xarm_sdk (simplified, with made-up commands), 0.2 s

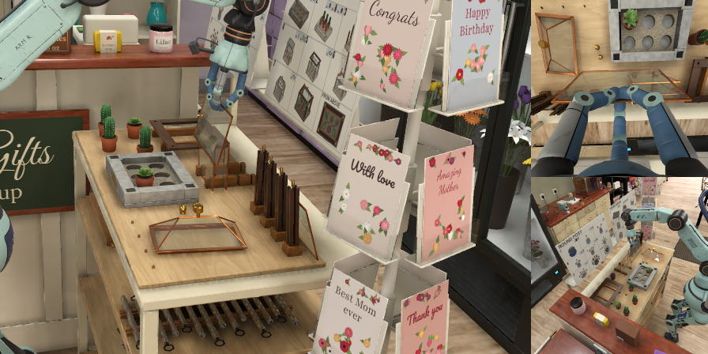R 528 11 1094, -23 1 -97, 51 85 -11, 0, tips 0 -6 145, 5 3 145, -8 5 146. Base. Camera 3 -1603 1617, 35 86 -38, 93 -35 7
arm.set_servo_cartesian([528.5, 10.6, 1094.5, -173.4, -11.8, 147.5])
arm.set_gripper_position(0)
arm.move_thumb(0.0, -6.1, 145.2)
arm.move_index(5.3, 2.6, 145.5)
arm.move_middle(-8.2, 5.4, 146.2)
base.move(0.0, 0.0, 0.0)

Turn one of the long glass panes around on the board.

arm.set_servo_cartesian([528.5, 10.4, 1043.5, -173.1, -11.4, 148.6])
arm.set_gripper_position(153)
arm.move_thumb(0.0, 15.7, 130.3)
arm.move_index(-21.7, -11.9, 121.8)
arm.move_middle(20.3, -11.3, 122.3)
base.move(-0.2, 0.2, 0.0)
